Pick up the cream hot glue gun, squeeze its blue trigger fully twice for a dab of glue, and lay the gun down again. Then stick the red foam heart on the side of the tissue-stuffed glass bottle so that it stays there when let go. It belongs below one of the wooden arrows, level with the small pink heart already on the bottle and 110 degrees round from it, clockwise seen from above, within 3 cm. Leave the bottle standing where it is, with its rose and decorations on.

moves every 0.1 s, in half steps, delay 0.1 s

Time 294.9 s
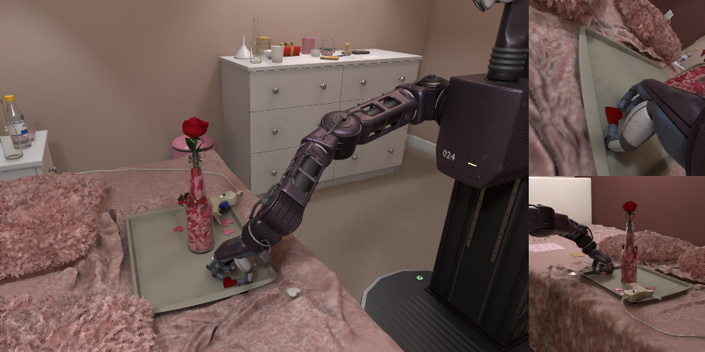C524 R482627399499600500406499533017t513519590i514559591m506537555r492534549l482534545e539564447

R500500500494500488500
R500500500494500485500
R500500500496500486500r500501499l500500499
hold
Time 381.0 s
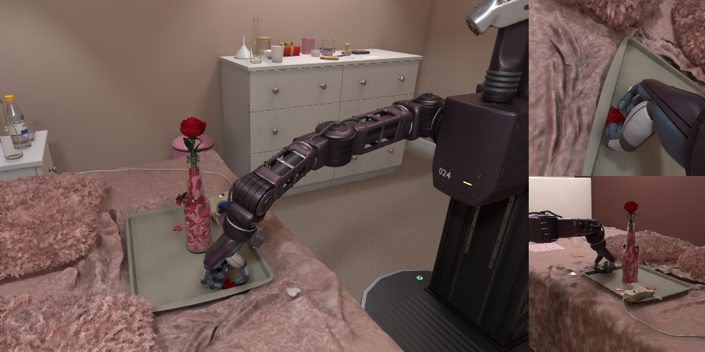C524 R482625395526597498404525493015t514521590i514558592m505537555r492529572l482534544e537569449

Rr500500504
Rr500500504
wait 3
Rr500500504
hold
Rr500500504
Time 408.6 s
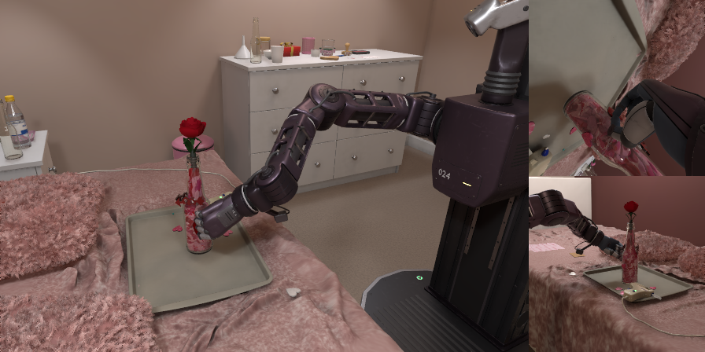C524 R466606421441543568442537427000t514532591i516542591m505537554r492536549l482535544e531552464

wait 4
R504498498
hold
hold
hold
R502498501
hold
hold
hold
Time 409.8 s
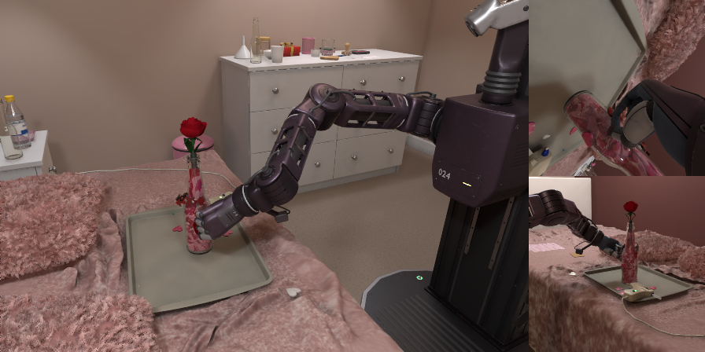C524 R466606421441543568442537427000t514532591i516542591m505537555r492535549l482535544e531552464

Ri500499500m500500502r500499501l500499502
Rt501502499i500501500m500501503r500500503l500499503
Rt501495500i499508501m500500504
Rt501493500i499510501r500500503l500500503
Rt500493500m500500502l500500501
Rt499495500m500500502l500500501
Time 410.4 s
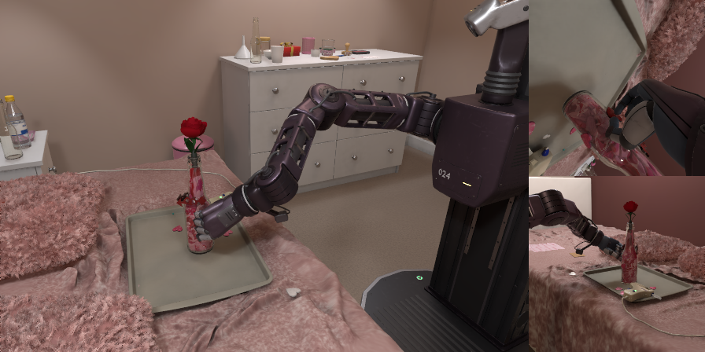C524 R466606421441543568442537427005t515527591i515551592m505537558r492535553l482534548e531552464

Rr499500502l500500501
Rt500500499m500499503
Rt500501500l500500501
Rr500499501
Rm500500501
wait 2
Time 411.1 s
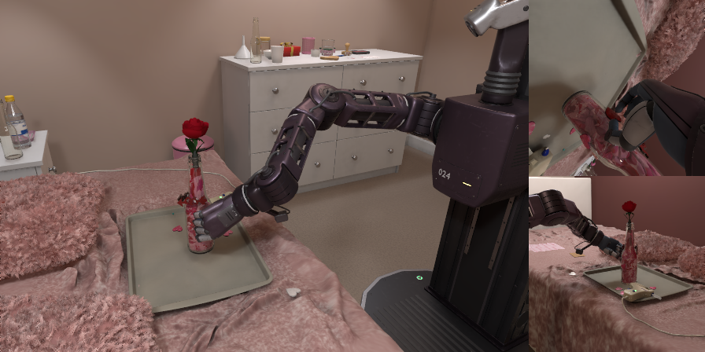C524 R466606421441543568442537427006t514526591i515552592m505536562r491534555l482534549e531552464

R507494501
R511490499
R517488495
R521488486
R525486469
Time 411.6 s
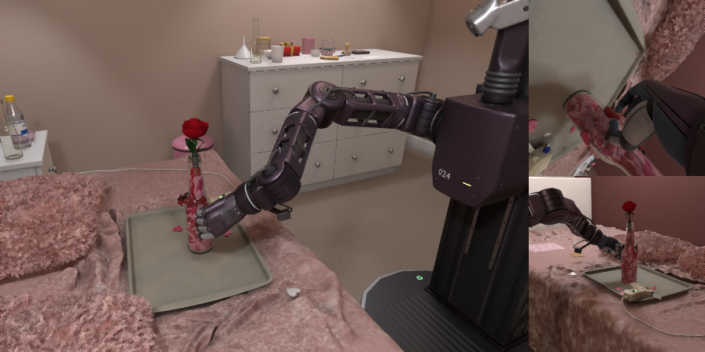C524 R468604420441543568442537427006t514526591i515552592m505536562r491534555l482534549e531550464

R529480454
R535466444
R539448442
R544434445
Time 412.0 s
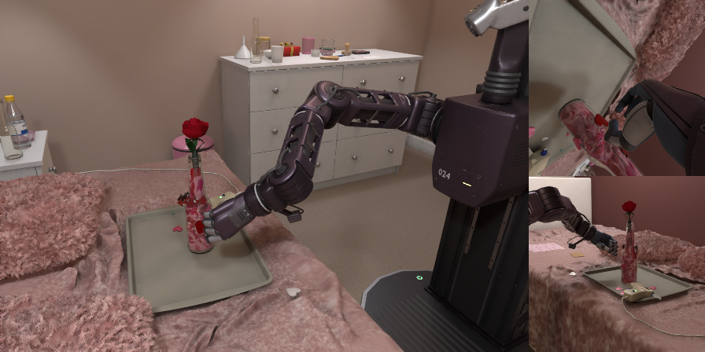C524 R474599411441543568442537427006t514526591i515552592m505536562r491534555l482534549e535548457

R543428453e529460461
R537436463e531454468
R529452477
R517474488
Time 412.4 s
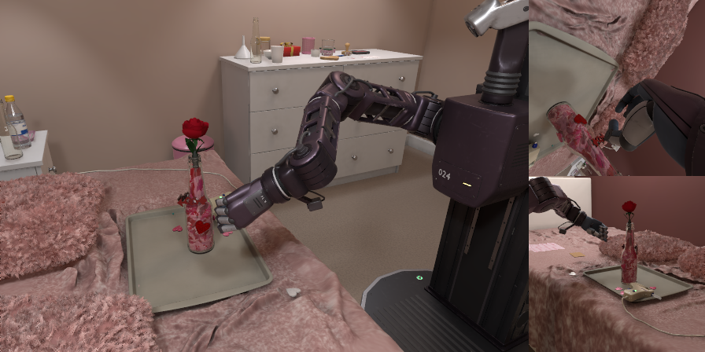C524 R482586403441542568442537427006t514526591i515552592m505536562r491534555l482534549e540541451

hold
hold
hold
hold
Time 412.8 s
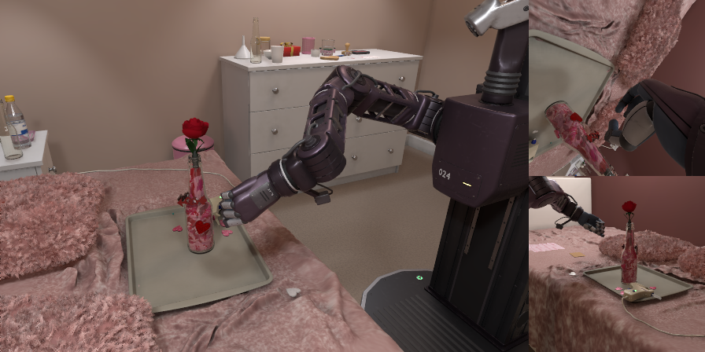C524 R483584402441543568442537427006t514526591i515552592m505536562r491534555l482534549e540540451

hold
hold
hold
hold
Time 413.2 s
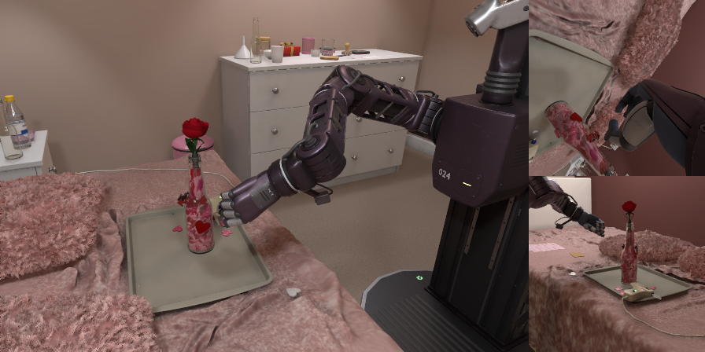C524 R483584402441543568442537427006t514526591i515552592m505536562r491534555l482534549e540540451

hold
hold
hold
hold
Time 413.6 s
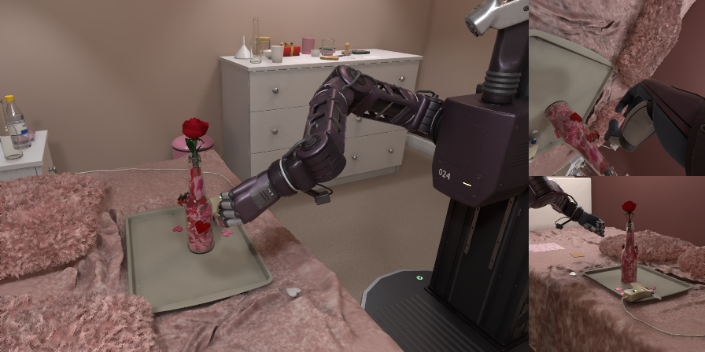C524 R483584402441543568442537427006t514526591i515552592m505536562r491534555l482534549e540540451

done
